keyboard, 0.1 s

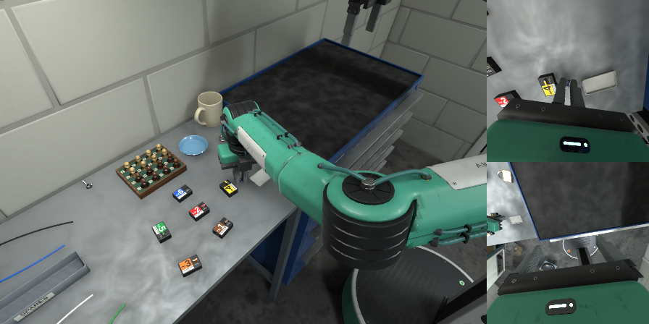R 297 303 746, 0 100 0, 70 0 72, 110. L 9 621 534, 0 100 1, 96 0 27, 10. Camera 1545, 2 72 69, 100 -3 0

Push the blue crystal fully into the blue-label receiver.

L> a16 r12 s5 e6 x1
